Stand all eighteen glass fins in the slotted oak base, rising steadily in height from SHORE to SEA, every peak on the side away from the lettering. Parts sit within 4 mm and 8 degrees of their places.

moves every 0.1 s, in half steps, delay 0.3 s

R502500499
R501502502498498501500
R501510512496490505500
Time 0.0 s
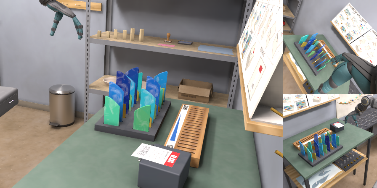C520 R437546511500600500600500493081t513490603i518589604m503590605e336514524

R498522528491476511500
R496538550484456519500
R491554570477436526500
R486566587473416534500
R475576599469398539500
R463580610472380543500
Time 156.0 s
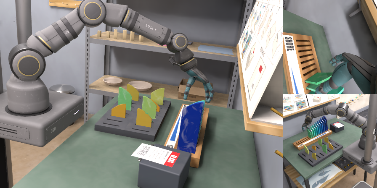C520 R558594509496596473599509515074t512496605i518582605m503583605e460524502

R451466513506444501500
R447470511507444503500
R445474510505444504500
R447478511506444505500
R448480513508444504500
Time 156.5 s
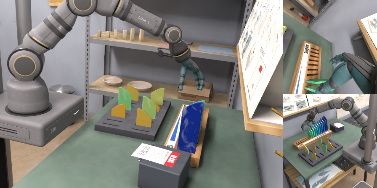C520 R550585513507597476583507555074t512496605i518582605m503583605e454515491

R449484512507444507500
R451486511507444507500
R454488511506444508500
R455490513506444508500
R455492513506444508500
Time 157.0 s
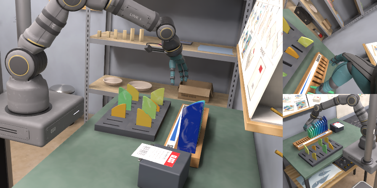C520 R539580516514598484553506585074t512496605i518582605m503583605e448510481

R455494513507444510500
R457496511504444509500
R457498511503444510500
R454498511501446509500
R454500511503446510500
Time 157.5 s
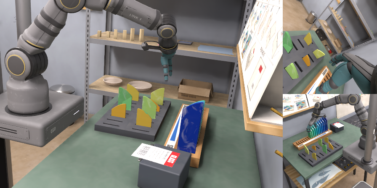C520 R530578519514599493516505599074t512496605i518582605m503583605e449511476

R454502511501446509500
R455506513501444509500
R455506513499444508500
R453508514499444508500
R455510513497444507500
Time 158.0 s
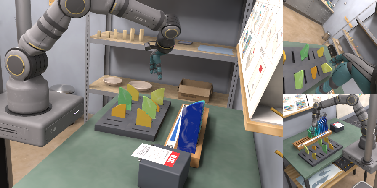C520 R518578522508600500470502595074t512496605i518582605m503583605e453514475

R454514511499444506500e514510519
R455518513498444504500
R455520513498444504500
R455526513498444504500
R457528511500444503500
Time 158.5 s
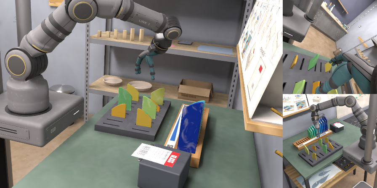C520 R508580525502600501432501573074t512496605i518582605m503583605e457517477

R457534511498446501500
R458538510498448501500
R463538510500454500500
R470534507500462500500
R481528504500474500500
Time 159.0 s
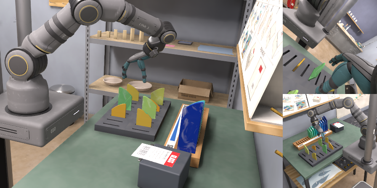C520 R498586528500600501408500538074t512496605i518582605m503583605e459519481

R488522501500484500500
R494514499
hold
R499500498
hold
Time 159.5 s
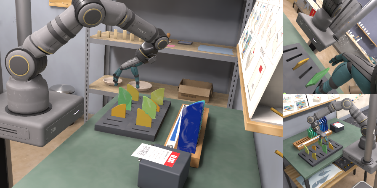C520 R492594530500600500401500512074t512496605i518583605m503583605e461521484

hold
R499506498
R500516497
R500534497
R500546497
R499548498
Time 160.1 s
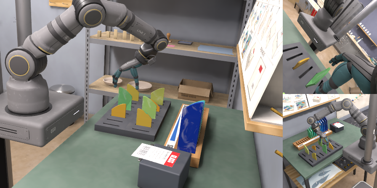C520 R491595530500600500401500511074t512496605i518583605m503583605e461521484

R499540498t500502500i500498500m500497500
R500526497t500504500i500495500m500495500
R500514497t500504500m500495500
Rt500504500i500496500m500496500
Rt500502500i500499500m500499500
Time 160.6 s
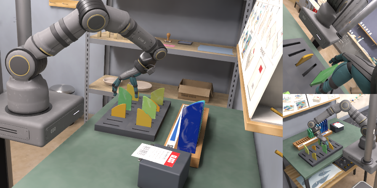C520 R492605530500600500401500511072t512497605i518581605m503581605e464524484

Rt500507500i500495500m500497500
Rt500503500i500496500m500495500
Rt500508500i500491500m500490500
Rt500506500i500494500m500492500
Ri500498500m500499500
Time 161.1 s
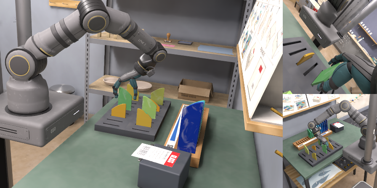C520 R492606530500600500401500511059t513504605i518575605m503576605e464525484

Rt500510500i500497500m500499500
Rt501515499i500493500m500496499
Rm500494499
Rt500515498i500492499m501488498
Ri500493498m501485498
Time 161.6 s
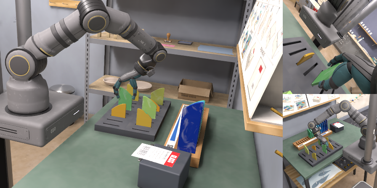C520 R492606530500600500401500511049t513509605i518567606m503573606e464525484

Rt500515498
hold
hold
R499490498
R499480498
R499468498
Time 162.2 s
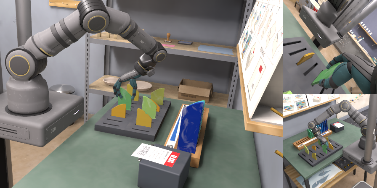C520 R492606530500600500401500511041t514511605i518556604m503574606e464525484

R500464497500502500500
R505462497500510500500
R509464496500522500500t498515497
R514468495500534500500
R518474494500544500500
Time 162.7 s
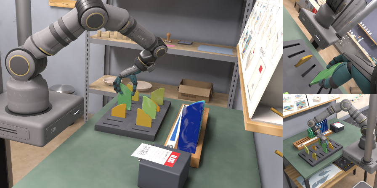C520 R492601530500600500401500512041t514512605i518556604m503574606e463523484

R521478492500552500500
R523480494500554500500
R524480493500556500500
R523482494500556500500
R524482493500556500500
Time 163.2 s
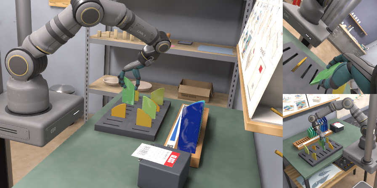C520 R495595529500600500409500541041t513512604i518556604m503574606e460520481

R524484493500554500500
R524484493503554500500
R524484493503556500500
R527482493502556499500
R529482492500556500500
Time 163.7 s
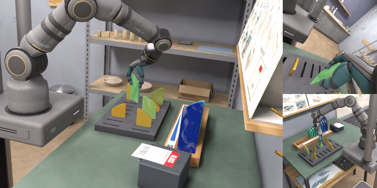C520 R501591528500600499434500575041t513512604i518556604m503574606e456516478

R530484493500554500500
R530486493500556500500
R530486493502556499500
R531488492502556499500
R532490489500554500500
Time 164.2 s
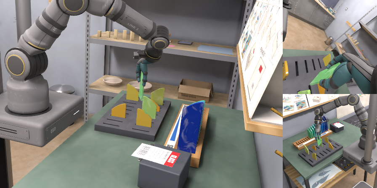C520 R507588527500600500471500596041t513512604i518556604m503574606e451512476

R535492490500554500500
R535494490500556500500
R536498489502556499500
R536500489502556499500
R538502488500554497500
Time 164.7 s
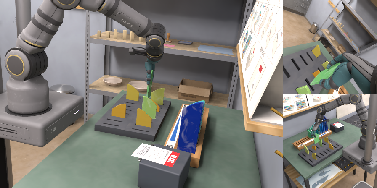C520 R514586526500600500514500599041t513512604i518556604m503574606e445509477

R538502488499554498500
R539502486499556498500
R541504485500556500500
R541506485502556499500
R543506484500554497500
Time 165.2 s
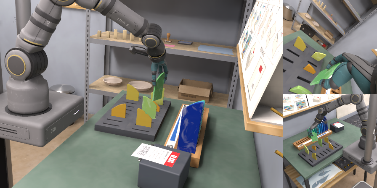C520 R523586524500600500554500584041t513512604i518556604m503574606e443507479

R543504481500554497500
R545504480499556498500
R548506481500556500500
R550508481499556498500
R555508478499556498500
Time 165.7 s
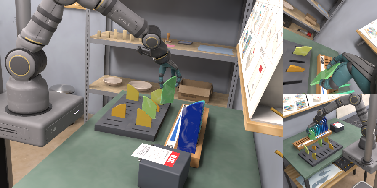C520 R531588521501600500582499558041t513512604i518556604m503574606e443507483

R561510476499556498500
R566510472499554498500
R569514470499550498500
R569518465499542498500
R558522468499530498500
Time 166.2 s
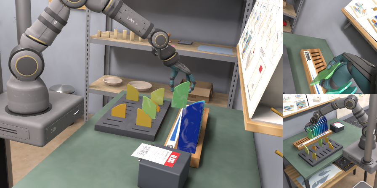C520 R544590516501600500599499514041t513512604i518556604m503574606e447511494

R545524473499520498500
R526520481
R512514489
hold
hold
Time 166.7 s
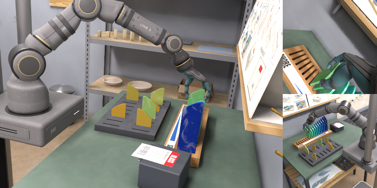C520 R557594510501600499599499488041t513512604i518556604m503574606e456521502

R499500498
hold
hold
R500502497
R500506497
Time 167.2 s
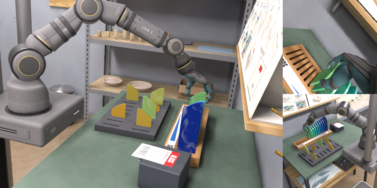C520 R558596510502600499599498487041t513512604i518556604m503574606e458522502

R499510498
R499510498
R499512498
R499512498
R499512498
R499512498
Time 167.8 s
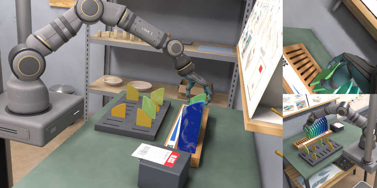C520 R558597510502600499599498487041t513512604i518556604m503574606e458523503

R500512497
R500512497
R499510498
R499512498
R499512498
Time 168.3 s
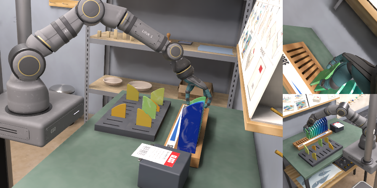C520 R558600510502600499599498487041t513512604i518556604m503574606e459524503

R500512497
R500508497
hold
R499500498
hold
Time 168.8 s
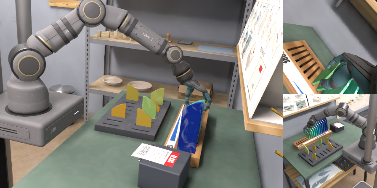C520 R558603510502600499599498487041t513512604i518556604m503574606e460525503

hold
Rt499507499m500492499
Rt500499500m500499500
Ri500501500m500501500
Rt500499500i500502500m500502500
Rt500498500i500503500m500502500
Rt500497500i500504500m500502500
Rt500491500i500515502m500508500
Rt500491500i500518502
Rm500504500
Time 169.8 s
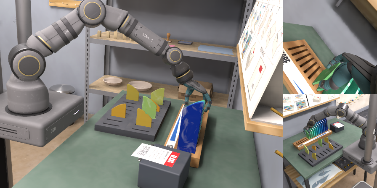C520 R558604510502600499599498487046t513509604i518559604m503577606e460525503

Ri500507500m500499500
R502494499t500495500i500507500m500502500
R503486498t500496500m500501500
R508474501500492500500m500500499
R513464505500482500500m500498499
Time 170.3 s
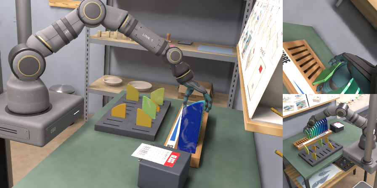C520 R558604510502600499599498487068t513500604i518577606m503583606e460525503

R519460509500470500500
R520462515500458500500
R522468516500450500500
R522476516500446500500
R519482516502444499500
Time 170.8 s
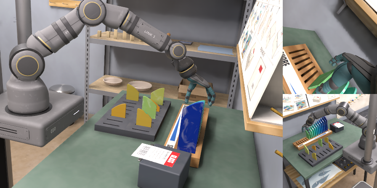C520 R561598511501600499600499500074t513496604i518582606m503583605e461524500

R513486515502444499500
R504490512500444500500
R497494510500444500500
R491496509500444500500
R486498508500444500500
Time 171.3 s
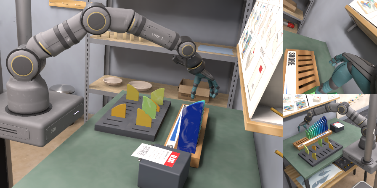C520 R565593516502600499592499540074t513496604i518582606m503583605e466528488

R480500507499444498500
R475500506499444498500
R469500505499444498500
R464500504499444498500
R460498502499444498500
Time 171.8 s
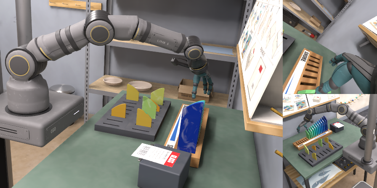C520 R562593518503600499566499575074t513496604i518582606m503583605e470534481

R458498500499444498500
R457500501497444500500
R456500500497444500500
R454500501500444500500
R454498498500444500500
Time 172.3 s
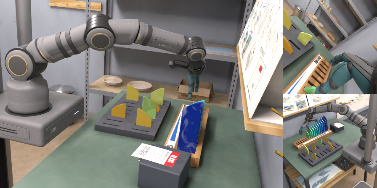C520 R555593519505600499533499594074t513496604i518582606m503583605e471537477

R452498498500444500500
R453498497499444498500
R452498495500444497500
R452498495500444497500
R451496493500444500500
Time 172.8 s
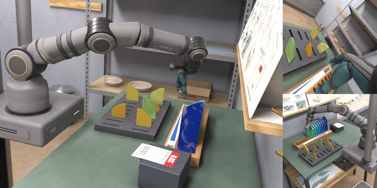C520 R544593519506600501486500599074t513496604i518582606m503583605e472539476

R449496495500444500500
R451496493500444500500
R453496492500444500500
R455496493500444500500
R457496491500444500500
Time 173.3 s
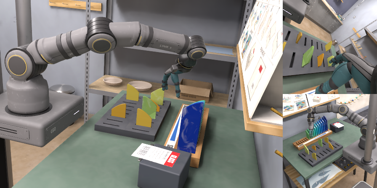C520 R534593518507600504445501584074t513496604i518582606m503583605e472539476

R459498490500444500500
R460500489500444500500
R461502491500446500500
R463506490500446500500
R469510491498452501500
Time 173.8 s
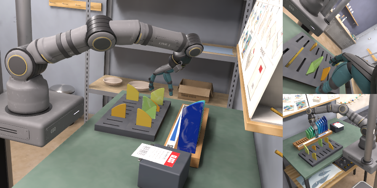C520 R524592516506600507415501553074t513496604i518582606m503583605e472537477

R474514491498458501500
R481516494500470500500
R489516495500480500500
R495514496
hold
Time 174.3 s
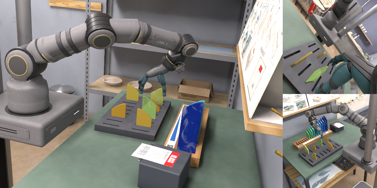C520 R517594514503600508402501518074t513496604i518582606m503583605e471536478

hold
hold
R499506498
R500516497
R499534496
R499546496
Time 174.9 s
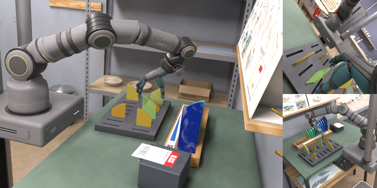C520 R516597514502600508401501512074t513496604i518582606m503583605e471536479

R498548497
R499540498t500503500i500499499m500497500
R500526500t500505500i500496499m500494500
R500512500t500505500i500496500
Rt500502500i500499500m500499500
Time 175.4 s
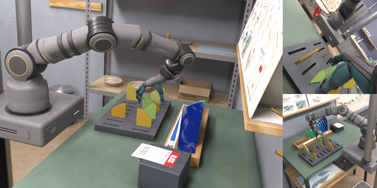C520 R516604514502600508401501512074t513496604i518582606m503583605e472539478

R499500498t500508501i500495501m500497501
Rt500505500i500494500m500495500
Rt500509500i500489500m500489500
Rt500509500i500490500m500489500
Rt500501500i499500500m501500500
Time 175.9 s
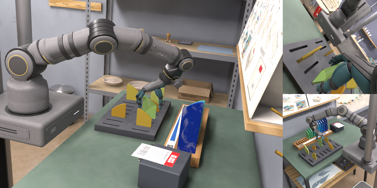C520 R516608514502600508401501512063t513502605i518578605m503577605e473540478

Rt500507500i500499500m501499500
Rt500514499i500496500m500496499
Rt500515499i500494500
Rt500516498i500492499m500489499
Ri500492498m501486498
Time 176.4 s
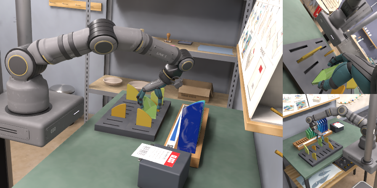C520 R516608514502600508401501512051t513507605i517569606m504573606e473540478

Rm501485498
Rt500515497
Rm500485498
R499494498
R499486498
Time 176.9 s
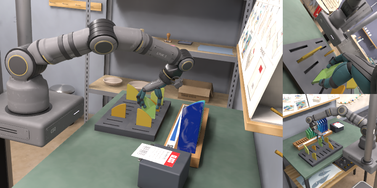C520 R516608514502600508401501512042t514512605i517557604m503574606e473540478

R500474497
R500466497
R502460499500504500500
R502458499500514500500t499514498m501484497
R506458498500526500500
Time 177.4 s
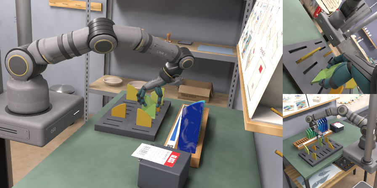C520 R516605514502600508401501512041t514512604i517557604m503575606e472539478

R512458499500540500500
R516462501500548500500
R517462500500554500500
R519466499503554500500
R522466499503556500500
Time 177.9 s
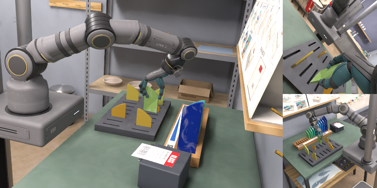C520 R517596514504600507404501529041t514512605i517557604m503574606e471536477

R524468500500556500500t497514498
R527470500500556500500e484476494
R528472502500554500500
R528474502502554499500
R528478502502554499500
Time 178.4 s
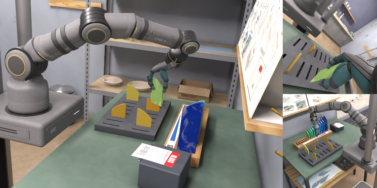C520 R522589514506600505425501566041t513512605i517557604m503574606e468532473

R529480499502556499500
R527484500500556500500
R528484502500556500500
R528488502502554499500
R527490500502554499500
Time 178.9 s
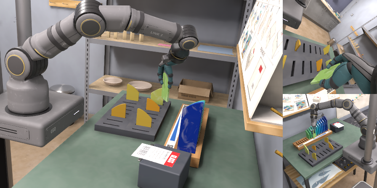C520 R529584515508600503459501591041t512512605i517557604m503574606e464527472

R527492500502554499500
R527492500500556500500
R527494500502556499500
R527496500502554499500
R527498500502554499500
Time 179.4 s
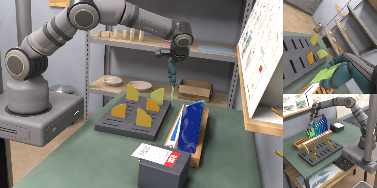C520 R535582515508600499500501600041t512512605i517557604m503574606e460521471

R528500502500554500500
R528502502500556500500
R527504500500556500500
R527504500500556497500
R527506500500554497500
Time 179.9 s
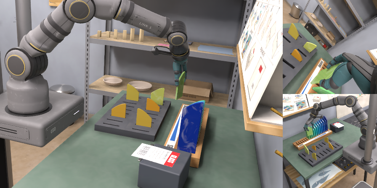C520 R541582516508600497537500593041t512512605i517557604m503574606e456517474

R528508502500554497500
R527512500500554500500
R527516500500556500500
R529520499500556500500
R528522497499556498500
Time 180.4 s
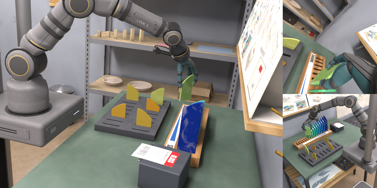C520 R548584516506600494575500566041t512512605i517557604m503574606e454515481

R528526497499554498500
R526528496499554498500
R528532495500554500500
R525532494499552498500
R523532494499546498500
